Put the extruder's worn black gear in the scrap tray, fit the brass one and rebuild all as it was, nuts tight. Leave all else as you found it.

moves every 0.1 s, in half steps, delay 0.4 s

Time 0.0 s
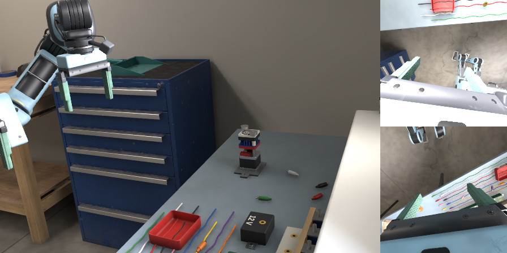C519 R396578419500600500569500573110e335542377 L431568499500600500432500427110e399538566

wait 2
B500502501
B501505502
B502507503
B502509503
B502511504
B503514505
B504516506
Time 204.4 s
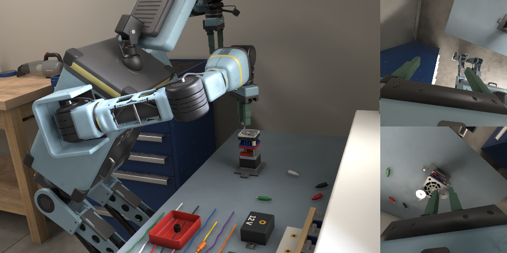C519 R536614568500600500463500593024e492571506 L522568663501600500466500406110e466538711

hold
hold
hold
hold
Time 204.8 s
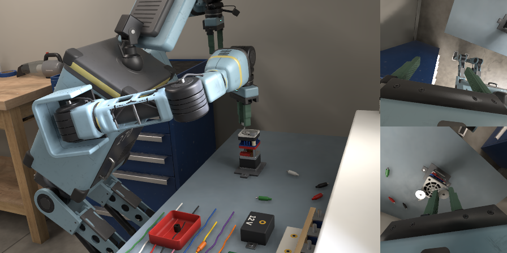C519 R536614568500600500464500593025e492571506 L522568663501600500466500406110e466538711

hold
R500502502
R502502502
R504502503
hold
R497502504
R494502501
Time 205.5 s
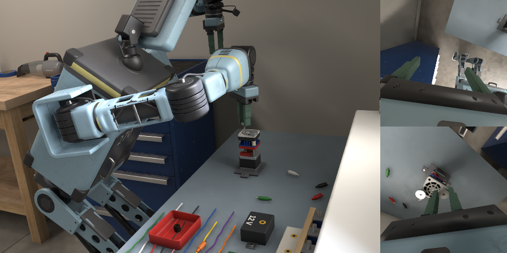C519 R536614568500600500464500593024e492571506 L522568663501600500466500406110e466538711

R497502495
R501502492
R503504496
R502504502
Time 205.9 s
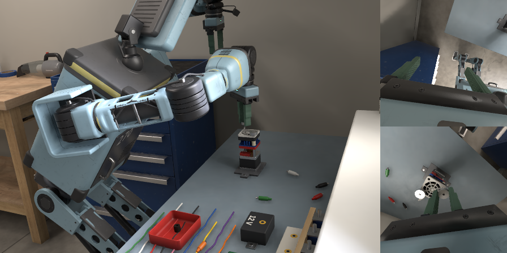C519 R536614569500600500464500593024e492571506 L522568663501600500466500406110e466538711

R502508502
R502510502
R502512500
R502512500
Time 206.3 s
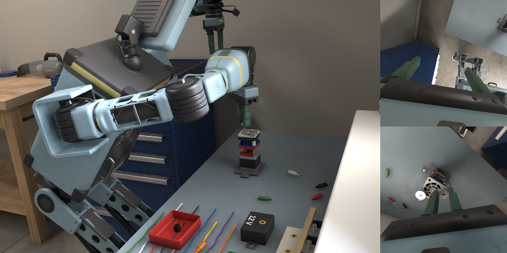C519 R536614568500600500463500593024e492572505 L522568663501600500466500406110e466538711

R502510500
hold
hold
R504504503500548498500
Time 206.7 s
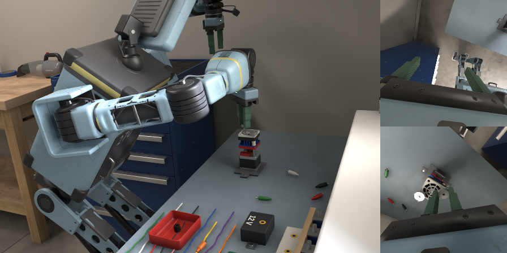C519 R536616568500600500463500593024e493573506 L522568663501600500466500406110e466538711

R504504503500596498500
R504504503500614498500
R504502501500616498500
R504502501500616498500
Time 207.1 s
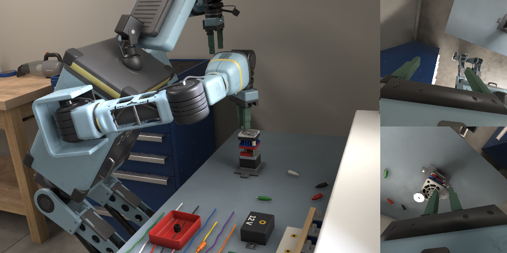C519 R535617568499600500463500593024e493573505 L522568663501600500466500406110e466538711

R504502501500616500500
R504502501500616500500e498486502
R502502500500616500500
R502502500500616500500
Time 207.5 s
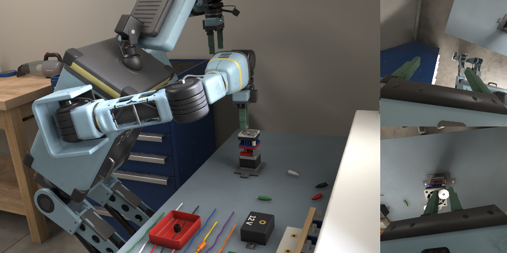C519 R535617568500600500540500592024e492572505 L522568663501600500466500406110e466538711

R502502500498616500500
R502502500500616500500
R502502500500616500500
R500502500500614500500
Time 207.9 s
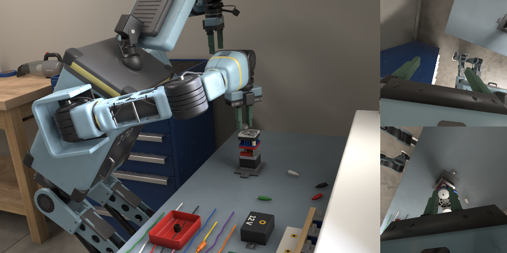C519 R536617568500600501596500529024e492570505 L522568663501600500466500406110e466538711

R500502500500614500500e494480499
R500502500500616502500
R500502500500616502500
R500502500500614500500
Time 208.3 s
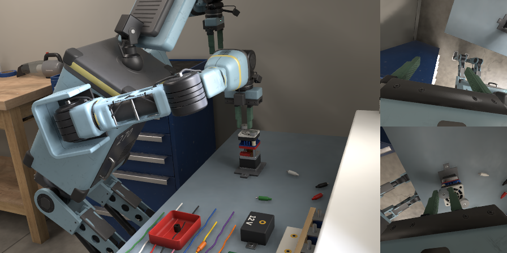C519 R536617568500600501583500445024e491567505 L522568663501600500466500406110e466538711

R500502502500614500500
R500502502500614502500
R500502502500614502500
R500502502500616500500
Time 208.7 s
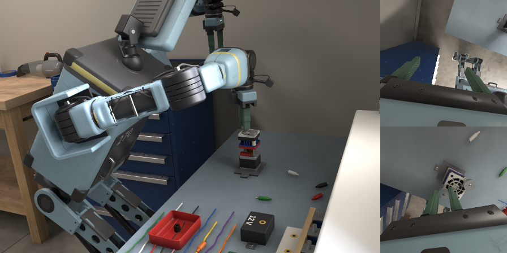C519 R536617568500600500511500401024e490564506 L522568663500600500466500406110e466538711

R500502502500616500500e493472509
R499502504500614500500
R499502504500606500500
R501502504500566500500
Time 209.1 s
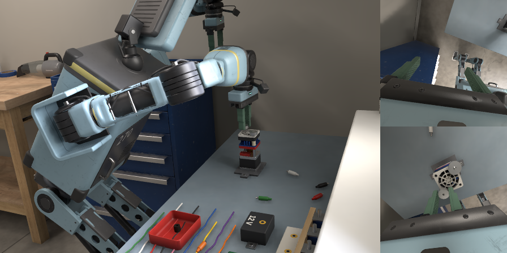C519 R536617568500600500432500427024e490560506 L522568663501600500466500406110e466538711

hold
hold
R501502504502500500500
hold
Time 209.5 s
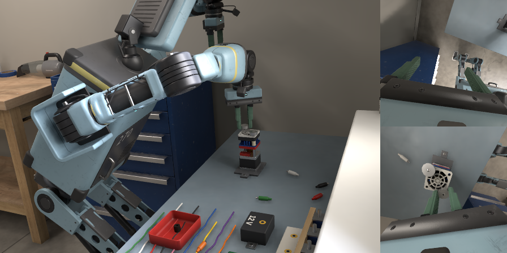C519 R536617568501600500400501503024e488555508 L522568663501600500466500406110e466538711

R500500500500500500500
hold
hold
hold
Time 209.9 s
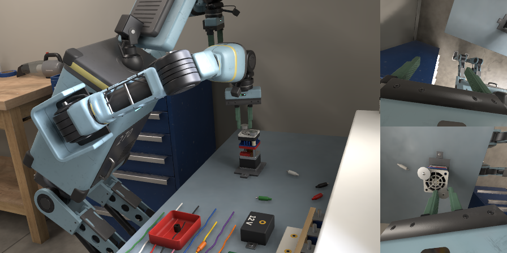C519 R536617568500600500401500514024e488554508 L522568663501600500466500406110e466538711

R502502502502450500510
R501502504502404500508
R501502504500386500500
R499502504500382500500
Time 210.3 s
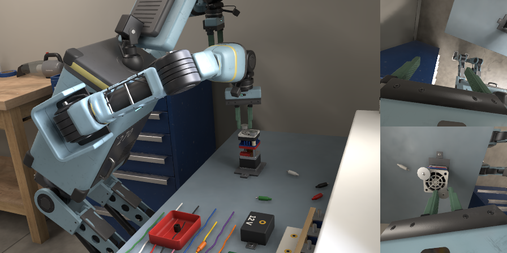C519 R536617568500600500401501514024e488554508 L522568663501600500466500406110e466538711

R500500502502380500500
R500500500502380500500
R500500498500382498500
R500500500500382498500e503512496
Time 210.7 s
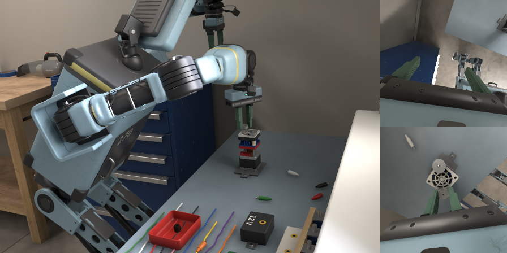C519 R536617568500600500414500449025e489558507 L522568663501600500466500406110e466538711

R500498500500382500500
R500500500500382500500
R500500500500382500500
R500500500500382498500
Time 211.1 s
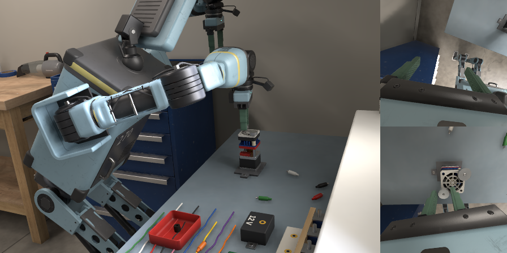C519 R536617568500600500487501401032e490563506 L522568663501600500466500406110e466538711

R500500500500382500500
R500500500500382500500
R500500500500382500500e502508500
R500500500500382500500
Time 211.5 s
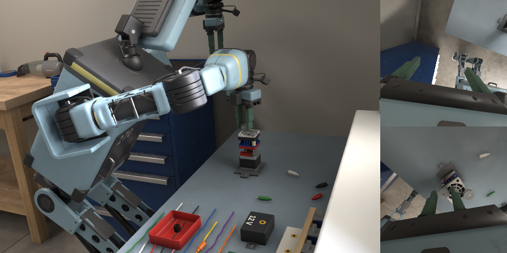C519 R536617568500600500570500428032e491566505 L522568663501600500466500406110e466538711

R500500500500384500500
R500502500500382500500
R500500500500380500500
R500500502502382500500
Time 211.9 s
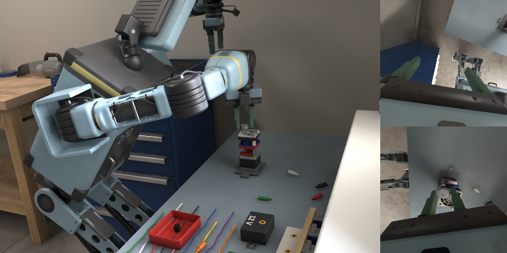C519 R536617568500600500600500509032e492569505 L522568663501600500466500406110e466538711

R500500500500386500500
R500500498500388498500e500502498
R500500500500388500500
R500500500500390500487
